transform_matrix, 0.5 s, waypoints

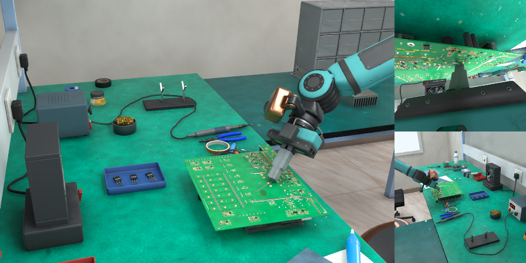R 568 -83 67, 62 34 -71, -49 87 0, 0. Camera 1001 706 582, -27 -86 -42, -96 30 1
matrix: -0.617 -0.488 0.617 0.568 -0.347 0.873 0.343 -0.083 -0.706 -0.003 -0.708 0.067; gripper: 0.000

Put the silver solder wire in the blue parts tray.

matrix: -0.618 -0.488 0.617 0.567 -0.347 0.873 0.343 -0.083 -0.705 -0.002 -0.709 0.095
